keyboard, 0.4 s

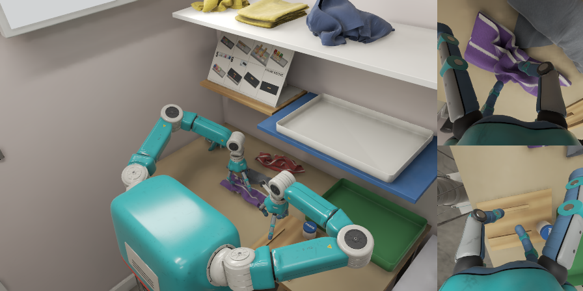R 116 1013 918, -11 96 25, 97 16 -20, 30, tips 0 -22 123, 96 0 108, 0 22 124, -96 0 109. L -1 1099 1222, 0 100 0, 87 0 49, 40, tips 0 27 123, 95 0 109, 0 -26 123, -96 0 109. Base. Camera 1153, -5 59 80, 100 8 0

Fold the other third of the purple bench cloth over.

R> x1 L> a13 r7 w18 e12
